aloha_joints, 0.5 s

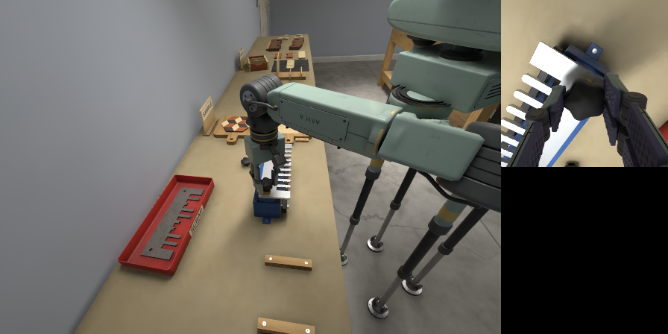R joints -56 113 76 120 63 90 -159, 610 -65 134, 0 0 -100, 100 4 0, 37. Torso joints 618. Base. Camera 776 344 565, -22 -73 -65, -93 36 -8
[-0.980, 1.977, 1.333, 2.089, 1.102, 1.563, -2.767, 0.31, 0.618, 0.000, 0.000, 0.000]

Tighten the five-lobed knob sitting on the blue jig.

[-0.980, 1.977, 1.333, 2.089, 1.102, 1.563, -2.767, 0.23, 0.618, 0.000, 0.000, 0.000]
